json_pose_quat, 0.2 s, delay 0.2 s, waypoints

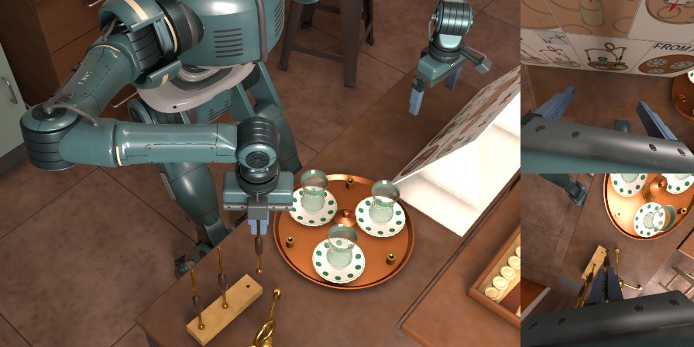R 439 -249 210, 0 0 -100, 66 75 0, 5. L 378 302 132, -1 1 -100, 0 -100 -1, 110. Base. Camera 937 -657 1119, -49 41 -77, 64 76 -1
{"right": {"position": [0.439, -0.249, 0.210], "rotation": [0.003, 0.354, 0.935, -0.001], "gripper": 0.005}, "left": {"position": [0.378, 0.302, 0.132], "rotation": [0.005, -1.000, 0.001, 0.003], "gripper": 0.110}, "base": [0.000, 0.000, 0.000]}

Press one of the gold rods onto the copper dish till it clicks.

{"right": {"position": [0.441, -0.158, 0.229], "rotation": [0.002, 0.402, 0.915, -0.003], "gripper": 0.000}, "left": {"rotation": [0.004, -1.000, 0.002, 0.006]}, "base": [0.001, 0.000, 0.000]}
